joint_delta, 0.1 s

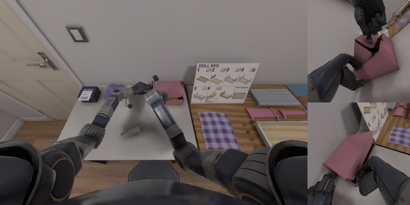R joints -37 25 6 81 -32 -84 124, 553 -22 894, 53 38 -76, 20 -92 -33, 0, tips 21 44 80, 17 48 124, 6 44 74, -10 40 66, -22 39 60. L joints 18 38 -37 38 113 -52 -119, 640 48 852, 47 -49 -73, -22 74 -64, 35, tips 15 -22 125, 24 -72 125, 6 -72 126, -10 -40 66, -22 -39 59. Torso joints 639. Base. Head 0 56. Camera 102 1 1488, 56 0 -83, 0 -100 0

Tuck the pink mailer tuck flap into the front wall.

R502502501497500501499500t500500500i499504501m500499500r500501500l500500500 L496501497490495503497486t500500500i500513497m500500500r500500500l500500500 B500500500
